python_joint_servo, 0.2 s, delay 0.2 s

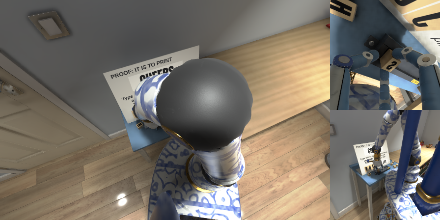R joints -89 17 -31 141 -13 23 122, 261 227 843, 23 -9 -97, 61 -76 22, 30, tips 0 -20 146, 21 11 146, -22 12 146. Torso joints 489. Base. Head 7 63. Camera 2 158 1493, 45 5 -89, 11 -99 0
arm.servo_j([-1.558, 0.297, -0.549, 2.454, -0.233, 0.405, 2.130])
arm.gripper.move(0.030)
arm.move_thumb(0.000, -0.020, 0.146)
arm.move_index(0.021, 0.011, 0.146)
arm.move_middle(-0.022, 0.012, 0.146)
torso.move(0.489)
base.move(0.000, 0.000, 0.000)
head.move(0.115, 1.096)

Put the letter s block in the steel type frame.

arm.servo_j([-1.418, 0.336, -0.448, 2.366, -0.108, 0.517, 1.960])
arm.gripper.move(0.016)
arm.move_index(0.018, 0.010, 0.145)
arm.move_middle(-0.019, 0.011, 0.145)
head.move(0.113, 1.095)
